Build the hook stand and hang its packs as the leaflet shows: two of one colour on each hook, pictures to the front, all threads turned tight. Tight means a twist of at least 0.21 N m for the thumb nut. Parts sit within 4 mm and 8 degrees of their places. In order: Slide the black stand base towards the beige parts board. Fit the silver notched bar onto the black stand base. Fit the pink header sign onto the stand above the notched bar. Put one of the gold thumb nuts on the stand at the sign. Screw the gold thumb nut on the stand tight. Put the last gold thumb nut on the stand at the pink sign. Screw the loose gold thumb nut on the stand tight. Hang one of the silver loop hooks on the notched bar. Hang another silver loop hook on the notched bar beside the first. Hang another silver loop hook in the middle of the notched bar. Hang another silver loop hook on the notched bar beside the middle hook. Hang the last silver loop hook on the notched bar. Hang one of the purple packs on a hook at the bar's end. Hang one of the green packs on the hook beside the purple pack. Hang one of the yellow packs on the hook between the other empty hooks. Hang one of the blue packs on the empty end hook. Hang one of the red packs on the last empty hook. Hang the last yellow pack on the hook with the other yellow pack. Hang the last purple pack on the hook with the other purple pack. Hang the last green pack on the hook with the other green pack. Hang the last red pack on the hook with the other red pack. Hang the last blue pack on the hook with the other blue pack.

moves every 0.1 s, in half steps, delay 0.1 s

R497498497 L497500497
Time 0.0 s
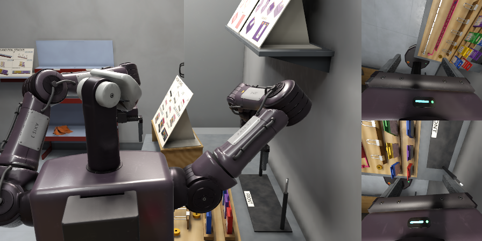C519 R561647531500600500599500516110e566562456 L450624544500600500599500516110e412557475

L487498499504504499500
L474496502508508498500
L452492504513514495500
L432488507519520494500
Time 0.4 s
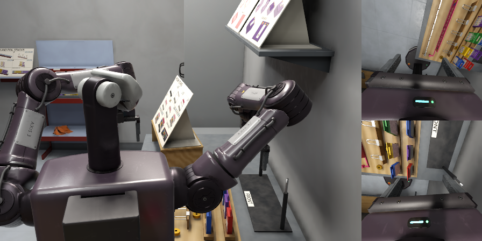C519 R561647531499600500599501516110e566562456 L447623545501600504599499511110e407556474

L422486509525522493500
L420486509527524492500
L421486511525526494500
L421486511525526494500
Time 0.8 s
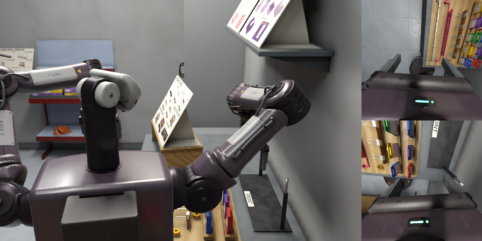C519 R561647531500600500599500516110e566562456 L430621547508597522599493492110e383554469

L421486511525526494500
R500498498 L419486512525526493500
L418484510527526492500
L418484510527524492500e416546461
